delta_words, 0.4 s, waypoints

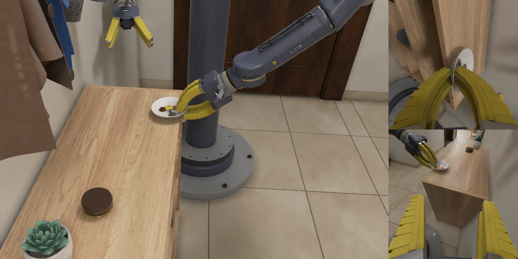R -195 563 1204, 20 46 -87, -98 1 -21, 110. L -11 640 934, -77 63 2, -63 -77 2, 4. Camera 653, 3 60 80, 100 -4 0

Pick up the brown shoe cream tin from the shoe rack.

R right 0 L up 22 tipleft 4 close 4
